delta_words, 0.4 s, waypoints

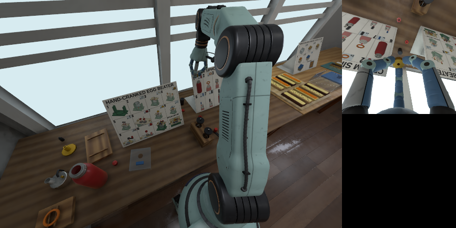R 148 364 612, 1 100 -2, -99 0 -17, 19, tips 0 -18 146, 15 9 146, -15 8 145. Base. Head -25 50. Camera 666, 0 76 64, 100 0 0

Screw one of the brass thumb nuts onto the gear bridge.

R right 142 down 41 near 58 ccw 20 tipleft 1 close 15t499512494i489491494m511491494 B500500500 E501500
